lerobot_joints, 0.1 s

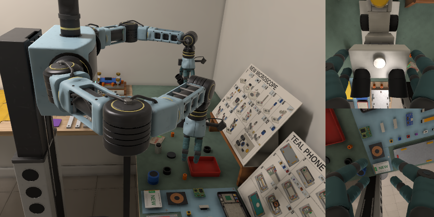R joints 95 61 -97 115 -89 87 -22, 433 -237 1022, -1 0 -100, -25 -97 0, 38, tips 19 -27 131, 19 27 131, -19 27 131, -19 -27 131. L joints 89 57 -88 82 -92 88 -65, 541 348 1028, 4 0 -100, 0 -100 0, 104, tips 19 60 131, 19 -60 131, -19 -60 131, -19 60 132. Torso joints 762. Base. Camera 222 -912 1530, 14 88 -46, 99 -13 7
{"right_j1.pos": 94.6, "right_j2.pos": 61.4, "right_j3.pos": -96.5, "right_j4.pos": 114.5, "right_j5.pos": -88.8, "right_j6.pos": 87.0, "right_j7.pos": -22.4, "right_grip.pos": 34, "right_thumb_x.pos": 18.6, "right_thumb_y.pos": -27.2, "right_thumb_z.pos": 130.9, "right_index_x.pos": 18.6, "right_index_y.pos": 27.2, "right_index_z.pos": 131.1, "right_middle_x.pos": -18.6, "right_middle_y.pos": 27.1, "right_middle_z.pos": 130.9, "right_ring_x.pos": -18.6, "right_ring_y.pos": -26.8, "right_ring_z.pos": 131.3, "left_j1.pos": 88.6, "left_j2.pos": 57.2, "left_j3.pos": -88.1, "left_j4.pos": 82.2, "left_j5.pos": -91.6, "left_j6.pos": 88.4, "left_j7.pos": -64.9, "left_grip.pos": 93, "left_thumb_x.pos": 18.6, "left_thumb_y.pos": 60.1, "left_thumb_z.pos": 131.4, "left_index_x.pos": 18.6, "left_index_y.pos": -60.3, "left_index_z.pos": 131.1, "left_middle_x.pos": -18.6, "left_middle_y.pos": -60.3, "left_middle_z.pos": 131.1, "left_ring_x.pos": -18.6, "left_ring_y.pos": 60.1, "left_ring_z.pos": 131.6, "t1.pos": 762.4, "forward.pos": 0.0, "left.pos": 0.0, "turn_left.pos": 0.0}

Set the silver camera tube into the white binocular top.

{"right_j1.pos": 94.7, "right_j2.pos": 61.4, "right_j3.pos": -96.5, "right_j4.pos": 114.5, "right_j5.pos": -88.8, "right_j6.pos": 87.0, "right_j7.pos": -22.4, "right_grip.pos": 34, "right_thumb_x.pos": 18.6, "right_thumb_y.pos": -27.2, "right_thumb_z.pos": 130.9, "right_index_x.pos": 18.6, "right_index_y.pos": 27.2, "right_index_z.pos": 131.1, "right_middle_x.pos": -18.6, "right_middle_y.pos": 27.0, "right_middle_z.pos": 130.9, "right_ring_x.pos": -18.6, "right_ring_y.pos": -26.8, "right_ring_z.pos": 131.4, "left_j1.pos": 91.5, "left_j2.pos": 57.3, "left_j3.pos": -86.7, "left_j4.pos": 82.3, "left_j5.pos": -90.5, "left_j6.pos": 92.5, "left_j7.pos": -64.9, "left_grip.pos": 93, "left_thumb_x.pos": 18.6, "left_thumb_y.pos": 59.8, "left_thumb_z.pos": 131.4, "left_index_x.pos": 18.6, "left_index_y.pos": -60.7, "left_index_z.pos": 131.0, "left_middle_x.pos": -18.6, "left_middle_y.pos": -60.7, "left_middle_z.pos": 131.3, "left_ring_x.pos": -18.6, "left_ring_y.pos": 59.3, "left_ring_z.pos": 131.7, "t1.pos": 762.4, "forward.pos": 0.0, "left.pos": 0.0, "turn_left.pos": 0.0}
